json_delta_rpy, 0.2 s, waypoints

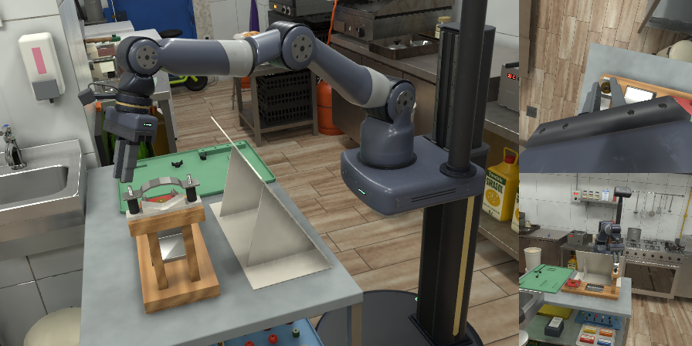R 749 234 1168, 33 18 -93, 49 -87 0, 20. Base. Camera 695 1127 1556, -21 -88 -43, -96 27 -8

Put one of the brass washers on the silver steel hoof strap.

{"arm": {"position": {"x": -0.6, "y": 2.9, "z": -2.5}, "rotation": {"roll": 0.3, "pitch": -0.2, "yaw": 0.5}, "grip": 0.15}, "base": {"forward": 0.0, "left": 0.2, "turn_left": 0.0}}
